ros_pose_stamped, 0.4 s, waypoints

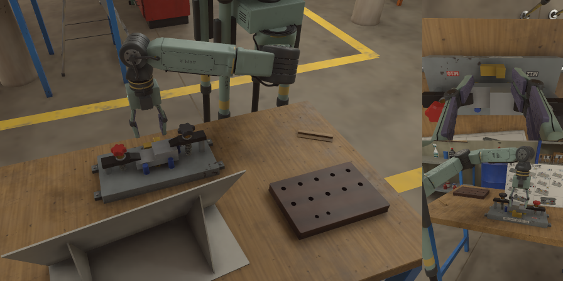R 406 -500 107, 0 0 -100, 4 100 0, 64. Base. Camera 1218 -601 731, -72 26 -65, 36 93 -2
pose: {position: {x: 0.4063, y: -0.4996, z: 0.1065}, orientation: {x: -0.022, y: -1.000, z: 0.000, w: 0.000}}
gripper: {position: 0.0636}
base: {forward: 0.0000, left: 0.0000, turn_left: 0.000}

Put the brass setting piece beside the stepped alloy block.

pose: {position: {x: 0.4055, y: -0.5001, z: 0.1703}, orientation: {x: -0.022, y: -1.000, z: -0.001, w: 0.000}}
base: {forward: -0.0001, left: -0.0001, turn_left: 0.000}
